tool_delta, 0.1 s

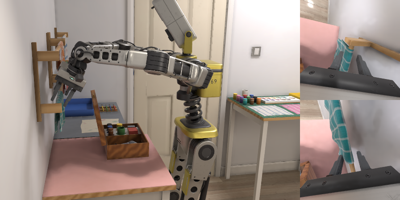R -393 339 1441, -44 86 -26, -85 -49 -18, 42. L -352 338 1256, -48 87 -8, -85 -49 -18, 42. Base. Camera 716, 0 25 97, 100 -2 0

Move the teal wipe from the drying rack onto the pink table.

R499500509501499500500 L501501510501501499500 B500500500
